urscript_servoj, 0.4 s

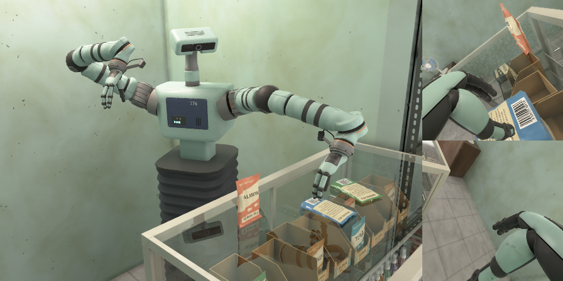R joints 121 73 -74 122 -117 107 -137, 372 -136 253, 0 0 -100, 100 0 0, 81, tips 13 -10 103, 18 89 104, 3 90 105. L joints 99 48 130 51 -49 -103 -57, 492 592 58, 0 -15 -99, -97 25 -4, 50, tips 13 -8 105, 18 -70 105, 3 -71 105. Torso joints 383. Camera 1504 662 530, -89 -34 -31, -35 94 -3
servoj([2.1163, 1.2726, -1.2855, 2.1318, -2.0450, 1.8685, -2.3906]) # right
rq_move(0) # right
set_thumb([0.013, -0.010, 0.103]) # right
set_index([0.018, 0.089, 0.104]) # right
set_middle([0.003, 0.090, 0.105]) # right
servoj([1.7307, 0.8344, 2.2743, 0.8887, -0.8530, -1.7918, -0.9970]) # left
rq_move(97) # left
set_thumb([0.013, -0.008, 0.105]) # left
set_index([0.018, -0.070, 0.105]) # left
set_middle([0.003, -0.071, 0.105]) # left
set_torso([0.383])

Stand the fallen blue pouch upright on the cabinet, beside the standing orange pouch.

servoj([1.7115, 0.8566, 2.2975, 0.8513, -0.8512, -1.8009, -0.9606]) # left
rq_move(98) # left
set_thumb([0.013, -0.009, 0.105]) # left
set_index([0.018, -0.071, 0.105]) # left
